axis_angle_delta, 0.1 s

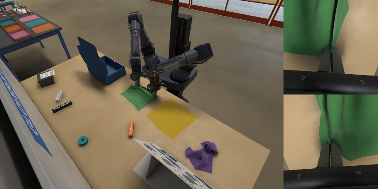R 391 -49 824, 0 0 -100, 100 -10 0, 2. L 411 134 823, 1 0 -100, -99 10 -1, 2. Base. Camera 1095 649 1675, -52 -49 -70, -64 77 -6

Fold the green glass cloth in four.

right position: 0.1 0.0 -0.1; rotation: -0.59 0.80 -0.08 0.1; gripper: 0.0
left position: 0.1 0.0 -0.1; gripper: 0.3
base: 0.0 0.0 0.0
